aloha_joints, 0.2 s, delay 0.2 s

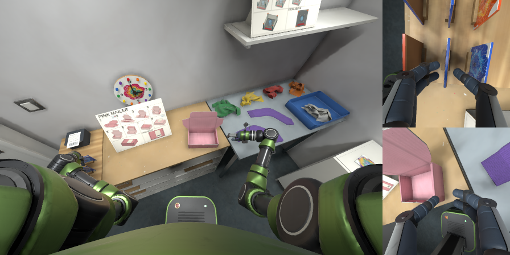R joints 29 7 90 72 -105 71, 534 -266 921, 36 45 -82, 4 -88 -47, 26, tips 0 -22 146, 12 21 147, -12 21 147. L joints 63 6 98 18 -66 130, 318 671 898, -9 24 -97, 94 35 0, 26, tips 0 22 146, 12 -21 147, -12 -21 146. Torso joints 693. Base. Camera 103 2 1686, 55 1 -83, 1 -100 0
[1.097, 0.104, 1.718, 0.322, -1.155, 2.273, 0.21, 0.000, 0.022, 0.146, 0.012, -0.021, 0.147, -0.012, -0.021, 0.146, 0.508, 0.125, 1.566, 1.259, -1.835, 1.247, 0.21, 0.000, -0.022, 0.146, 0.012, 0.021, 0.147, -0.012, 0.021, 0.147, 0.693, 0.000, 0.000, 0.000]

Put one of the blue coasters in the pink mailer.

[1.097, 0.101, 1.713, 0.324, -1.147, 2.269, 0.16, 0.000, 0.017, 0.146, 0.012, -0.016, 0.147, -0.012, -0.016, 0.146, 0.508, 0.125, 1.566, 1.259, -1.835, 1.247, 0.20, 0.000, -0.022, 0.146, 0.012, 0.020, 0.147, -0.012, 0.021, 0.147, 0.693, 0.000, 0.000, 0.000]
